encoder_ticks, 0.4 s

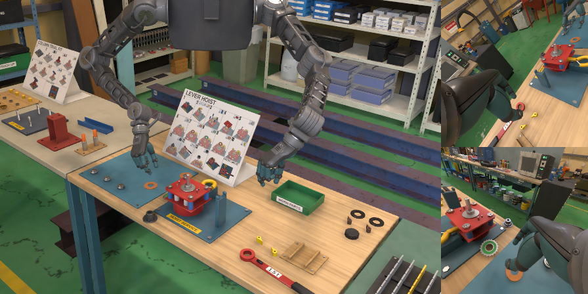R joints -21 49 -29 117 -8 -41 92, 367 -227 89, 14 39 -91, 93 -37 -2, 23, tips 16 20 124, 16 71 125, 6 43 73, -10 40 65. L joints 62 25 -68 48 98 -60 -63, 667 165 215, -1 0 -100, -32 95 0, 17, tips 15 -25 125, 15 -70 125, 6 -43 74, -10 -40 66. Torso joints 607. Base. Camera 1833 -68 947, -88 6 -46, 6 100 2
1806,2601,1718,3384,1961,1581,3090,23,16,20,124,16,71,125,6,43,73,-10,40,65,2759,2333,1273,2592,3166,1366,1333,17,15,-25,125,15,-70,125,6,-43,74,-10,-40,66,607,0,0,2048

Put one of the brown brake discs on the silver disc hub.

1730,2581,1763,3296,1878,1743,3168,27,15,17,125,15,76,125,6,44,73,-10,40,66,2759,2332,1273,2591,3166,1367,1333,17,15,-25,125,15,-69,125,6,-44,74,-10,-40,66,607,0,0,2048
